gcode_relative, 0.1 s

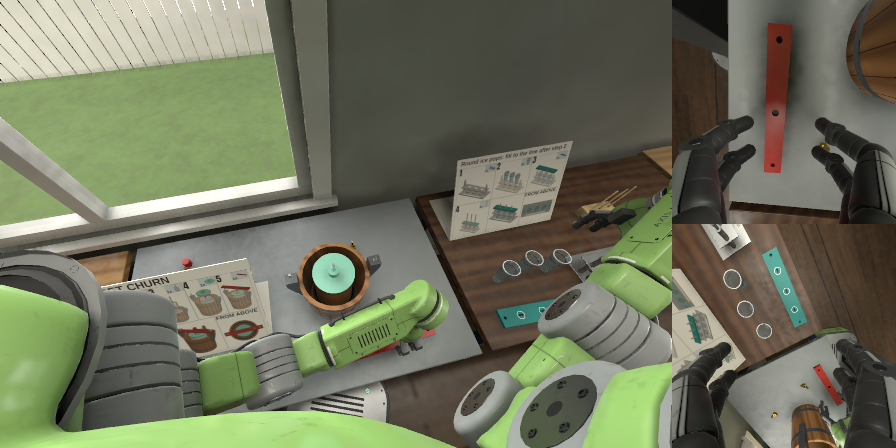R 447 -506 356, 0 0 -100, -100 10 0, 118, tips 18 -67 147, 18 67 147, -18 67 147, -18 -66 147. L 280 -136 94, 0 1 -100, 88 47 1, 68, tips 19 42 146, 18 -42 147, -18 -42 146, -18 42 147. Base. Head 9 57. Camera 102 7 881, 53 8 -84, 15 -99 0

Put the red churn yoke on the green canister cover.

T1 G91 G1 X-0.3 Y0.1 Z0.2 A0.0 B0.0 C0.0 S118.0
T2 G91 G1 X-3.6 Y0.1 Z-9.9 A0.0 B0.0 C-0.4 S68.1
